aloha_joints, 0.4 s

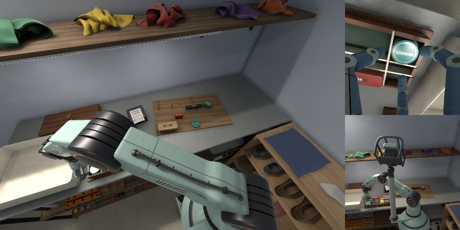R joints -56 58 69 -4 51 -15, 346 530 80, 0 0 -100, 27 96 0, 65, tips 0 -41 146, 35 20 146, -35 20 146. Torso joints 321. Base. Head -19 53. Camera 38 187 765, 57 -19 -80, -32 -95 0
[-0.983, 1.015, 1.206, -0.078, 0.883, -0.266, 0.46, 0.000, -0.041, 0.146, 0.035, 0.020, 0.146, -0.035, 0.020, 0.146, 0.321, 0.000, 0.000, 0.000, -0.323, 0.921]

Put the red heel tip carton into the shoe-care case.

[-0.844, 0.841, 1.488, -0.078, 0.762, -0.331, 0.41, 0.000, -0.037, 0.146, 0.031, 0.018, 0.146, -0.032, 0.018, 0.146, 0.321, 0.000, 0.000, 0.000, -0.323, 0.921]
